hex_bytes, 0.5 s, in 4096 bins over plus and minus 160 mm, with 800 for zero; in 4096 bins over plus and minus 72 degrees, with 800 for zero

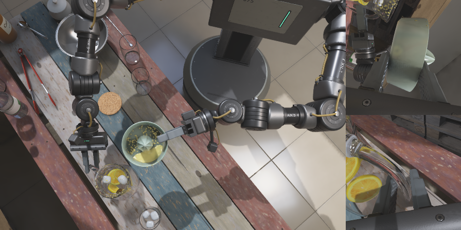R -264 973 74, 3 50 -87, -100 -1 -4, 20. L -31 822 150, -93 2 -36, 8 -97 -25, 42. Camera 1073, 0 97 26, 100 0 0

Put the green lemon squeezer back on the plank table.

7FE7FD6E2800800800B6489E5B15847F082B888B5D
